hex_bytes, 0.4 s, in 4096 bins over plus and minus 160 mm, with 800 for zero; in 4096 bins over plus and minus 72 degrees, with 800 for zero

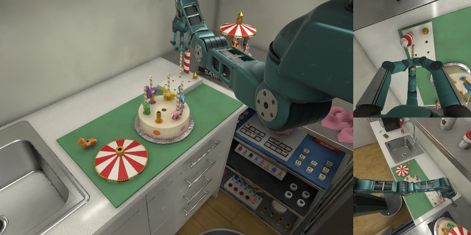R 34 461 998, -1 100 7, 1 7 -100, 1, tips 0 -5 151, 8 4 151, -10 6 151. Base. Camera 654, 2 66 75, 100 -2 0

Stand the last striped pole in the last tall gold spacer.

8449FB6808857C486FEA58007638718C086C8A973E86B8AC800800800
